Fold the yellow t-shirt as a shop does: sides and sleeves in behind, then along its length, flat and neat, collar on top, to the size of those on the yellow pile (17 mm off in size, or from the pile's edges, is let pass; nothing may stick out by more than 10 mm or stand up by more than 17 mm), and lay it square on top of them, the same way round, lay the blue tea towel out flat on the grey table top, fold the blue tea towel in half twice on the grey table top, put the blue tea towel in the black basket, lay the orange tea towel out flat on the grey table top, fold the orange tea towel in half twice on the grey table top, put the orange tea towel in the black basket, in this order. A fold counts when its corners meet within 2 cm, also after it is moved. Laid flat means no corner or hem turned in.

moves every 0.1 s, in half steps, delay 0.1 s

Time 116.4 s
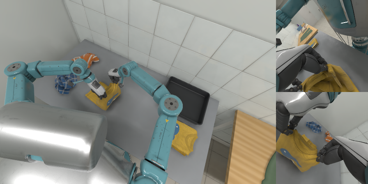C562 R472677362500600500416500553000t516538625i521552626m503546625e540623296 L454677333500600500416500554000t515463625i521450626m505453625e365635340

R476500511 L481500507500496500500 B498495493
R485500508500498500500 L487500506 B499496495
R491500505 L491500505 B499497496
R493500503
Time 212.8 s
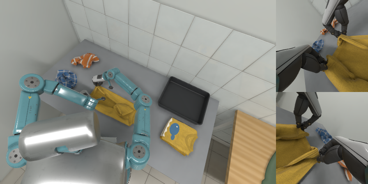C562 R434715378481598509402481507000t515541625i522553626m505549625e518677325 L418715347481598510564520426000t515461625i522448626m503453624e380640327

R472494514505502509500 L467494517505500507500
R473496516503504507500 L469494520505504507500
R477496519503506507500 L470496522503508507500
R480494525503508507500 L472496528503508507500
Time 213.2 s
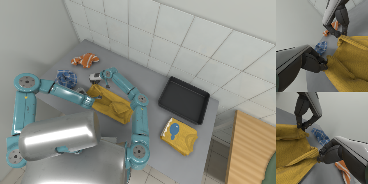C562 R427713381476596512404475509000t515541625i522553626m505549625e513678325 L411713351476596513561526425000t515461625i522448626m503453624e377637326

R483496530503510505500 L475496533503508507500
R489496533503510505500 L478496537503508505500
R493498531505510505500 L482496538503510505500
R500498530505510505500 L490498537503510505500
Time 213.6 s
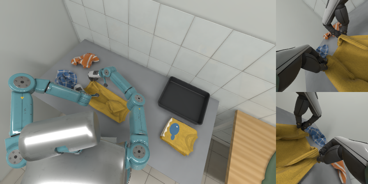C562 R424713387474595515405472514000t515541625i522553626m505549625e507677326 L406713357473595516556529422000t515461625i522448626m503453624e372636325

R506500527503510505500 L495500536503510505500
R512500526501512504500 L499502532502512502500
R515500524500512502500 L503500533502514500500
R521500525500514500500 L507498535500514500500
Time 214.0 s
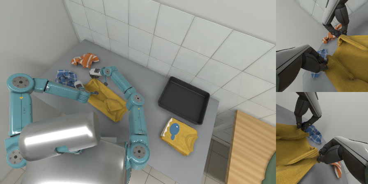C562 R426712394472594520408468522000t515541625i522553626m505549625e506677325 L405712366472594521548532418000t515461625i522448626m503453624e370636324

R523500526500514500500 L509500538500514500500
R524500526500514500500e514490504 L511500536500514500500
R525500524502514500500e514490504 L513500536500514500500
R527500522502514500500e516494504 L513500534500514500500e494512501
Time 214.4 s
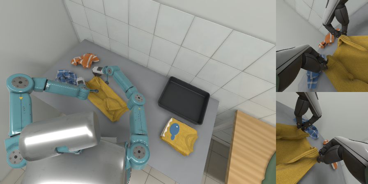C562 R431712399474594523411468531000t515541625i522553626m505549625e507676326 L407712374474594523539532414000t515461625i522448626m503453624e370636324

R527500520500514500500e514500500 L515500533502516500500
R527500520500516500500e516498504 L516502531502516498500
R527500520500516500500 L518500531500514498500
R530500517500514500500 L518498529500514500500
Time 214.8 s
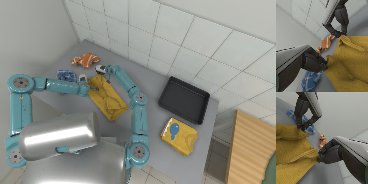C562 R436712404477594526415468541000t515541625i522553626m505549625e511675326 L410712381477594526529532410000t516461625i522448626m503453624e369638325

R528500514500512500500 L518500527500514500500
R527500512500512498500 L517500523500512500500
R523500509500510500500 L515498518500510500500
R517500507500508500500 L512498514500508500500
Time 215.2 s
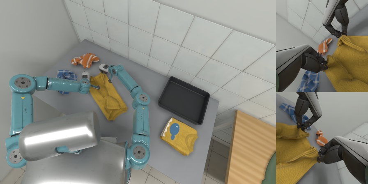C562 R442712407480594528419468549000t515541625i522553626m505549625e515674326 L414712386480594528521532408000t516461625i522448626m503453624e370639325

R513500506500506500500 L508500511500506500500
R508500503 L505502507
R504500501500502500500 L504502503500502498500
R502500500
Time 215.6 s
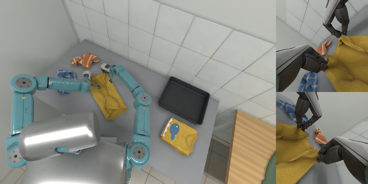C562 R445712408480594528420468551000t515541625i522553626m505549625e517674326 L416712389481594529518532407000t516461625i522448626m503453624e371639326

L500500500
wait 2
R502500500 L502500502
R506500503500502500500 L505500505502502502500
R513500506500506500500 L510500512502506502500
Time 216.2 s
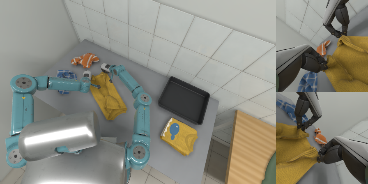C562 R445712408481594528421468552000t515541625i522553626m505549625e517674326 L416712389481594529517532407000t516461625i522448626m503453624e371640326

R521500507502510500500 L514500516500510500500
R531500511502512500500 L521498523500514500500
R537500511502516500500 L528498528502516500500
R545500513502520500500 L533500533504518501500e519502505
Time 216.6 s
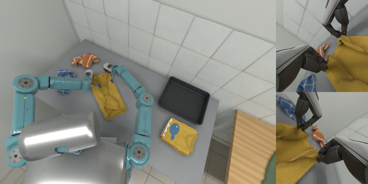C562 R449712410482594530424468556000t515541625i522553626m505549625e520674326 L419712392483594530511532406000t516461625i522448626m503453624e372640326

R549498511504520501500 L537500534504520501500
R551498510504520503500 L539498534504522503500
R551500508502522502500 L542500532502522502500
R551502508502522500500 L544500531502522500500
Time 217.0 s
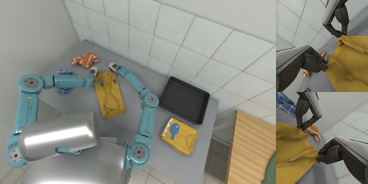C562 R460712412486593534433466566000t515541625i522553626m505549625e528674324 L427712400486593535497535406000t516461625i522448626m503453624e377642327

R554500506504522501500e534500489 L546500531504524501500
R554500502504522501500e534502487 L546498529504524501500e513530508
R553500500502522500500e532506487 L549500525504522499500e509538507
R551504497502522500500 L547502523504522499500e511536506
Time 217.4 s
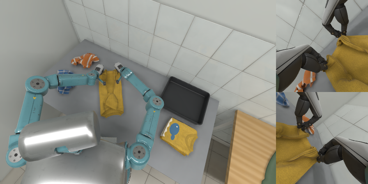C562 R473712413492592539447463576000t515541625i522553626m505549625e535675321 L439712407492592539479536409000t516461625i522448626m503453624e381646329

R553500496502522500500 L549500521504522501500e521526505
R554498492502524498500 L550498519504522501500e528516504
R552500488502524498500 L550500516502522498500
R550500487504522501500 L551500514502522498500
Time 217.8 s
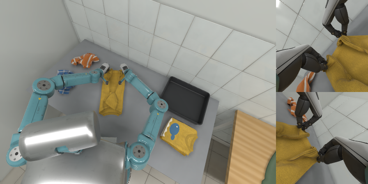C562 R484712412500591541460462584000t516541625i522553626m505549625e542678318 L450712411499591542465538415000t516461625i522448626m503453623e385652330

R551502485504522501500 L553500512504522499500
R551500483502522498500 L555500508504524501500
R550502479502522498500 L554500506504524501500
R548500477504522501500 L552500504502522498500
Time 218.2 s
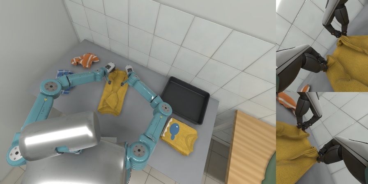C562 R494712409505590542473460588000t516541625i522553626m505548625e548680314 L460712414505590543453540422000t516461625i522448626m503453623e392654330

R548502477502524500500 L552502502502522498500e535520497
R546500474502524498500 L552500502504522499500e535520495
R542500474502522498500 L551500499504522499500e539516494
R540502474502520498500 L547500497502520498500e540512492
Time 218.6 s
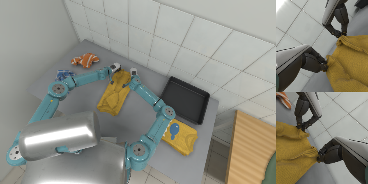C562 R506712403514589543490458590000t516541625i522553626m505548625e553683309 L473712414514589543439542433000t516461625i522448626m503453623e400658330

R536500475502518498500 L543500496502518498500e538512491
R527500480502514498500 L535500495502516500500e531514493
R520502485500512500500 L527500496502512500500e521516495
R514500490500508500500 L516500498
